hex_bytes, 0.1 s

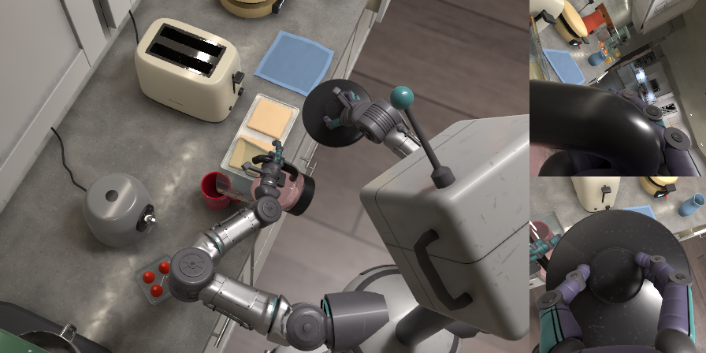R 177 1098 638, -32 74 59, 62 -30 72, 42, tips 0 -30 96, 8 20 96, -8 26 97. L 60 1248 634, 16 0 99, 53 -84 -9, 0, tips 0 -4 89, 8 23 31, -8 26 29. Camera 1519, 3 92 40, 100 -3 0

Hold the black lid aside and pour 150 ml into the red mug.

800800800800800800AD98008008008008008008008008008227F07FD8157F4787FFF800800800800800800800800800
